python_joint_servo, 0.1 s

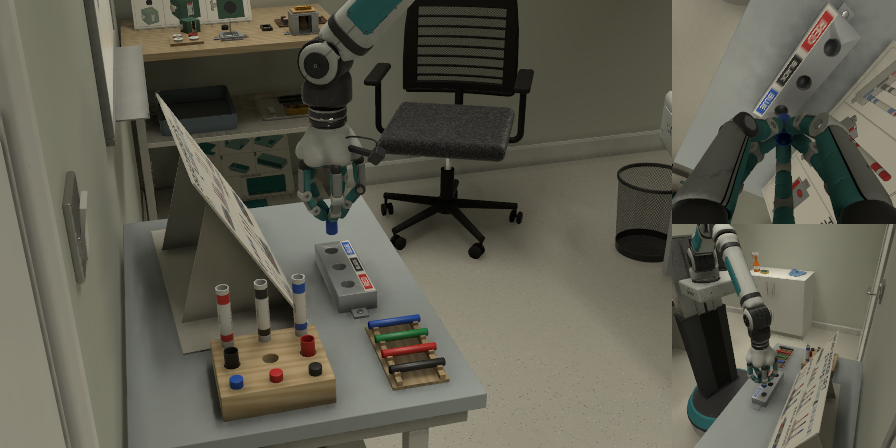R joints 15 52 84 1 44 -17, 654 -159 112, 0 1 -100, 100 2 0, 14, tips 0 -15 147, 15 -5 146, 9 13 147, -9 12 147, -14 -5 146. Torso joints 774. Base. Camera 490 1110 714, 11 -89 -44, -99 -11 -3
arm.servo_j([0.266, 0.911, 1.458, 0.011, 0.772, -0.299])
arm.gripper.move(0.014)
arm.move_thumb(0.000, -0.015, 0.147)
arm.move_index(0.015, -0.005, 0.146)
arm.move_middle(0.009, 0.013, 0.147)
arm.move_ring(-0.009, 0.012, 0.147)
arm.move_little(-0.014, -0.005, 0.146)
torso.move(0.774)
base.move(0.000, 0.000, 0.000)

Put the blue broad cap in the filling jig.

arm.servo_j([0.275, 0.917, 1.453, 0.006, 0.768, -0.304])
arm.gripper.move(0.000)
arm.move_thumb(0.000, -0.006, 0.142)
arm.move_index(0.004, 0.000, 0.139)
arm.move_middle(0.002, 0.002, 0.140)
arm.move_ring(-0.002, 0.002, 0.140)
arm.move_little(-0.003, -0.002, 0.140)
